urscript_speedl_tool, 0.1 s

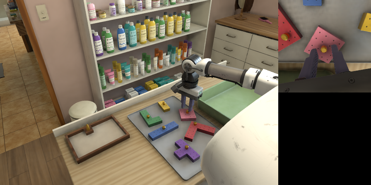R 196 605 749, -1 100 -1, -71 0 70, 28. Base. Camera 668, -3 57 82, 100 5 0

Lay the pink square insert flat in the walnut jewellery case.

speedl(in_tool([-0.007, -0.001, 0.067, 0.00, 0.00, 0.00]), a=5)
rq_move(190)
set_base([0.000, 0.000, 0.00])
